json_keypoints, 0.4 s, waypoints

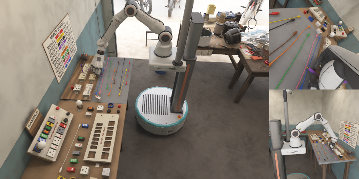R 648 138 8, 19 -1 -98, 5 100 0, 7, tips 24 46 154, 25 88 156, 9 61 105, -14 57 94, -30 56 84. Base. Camera 202 1439 1132, 6 -70 -71, -100 -8 0
{"arm": {"points": [625.2, 138.9, 126.0, 647.7, 124.2, 8.3, 649.0, 151.6, 8.3], "thumb": [24.4, 45.9, 154.3], "index": [25.1, 87.7, 156.0], "middle": [8.5, 61.4, 104.6], "ring": [-13.8, 56.9, 93.6], "little": [-30.1, 55.7, 84.1]}, "base": [0.0, 0.0, 0.000]}

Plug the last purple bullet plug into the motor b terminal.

{"arm": {"points": [625.3, 139.3, 124.9, 647.9, 127.8, 7.2, 648.9, 148.7, 7.1], "thumb": [24.5, 49.8, 154.9], "index": [25.3, 82.5, 157.2], "middle": [8.3, 62.2, 104.5], "ring": [-13.9, 57.6, 92.8], "little": [-29.8, 55.8, 83.8]}}
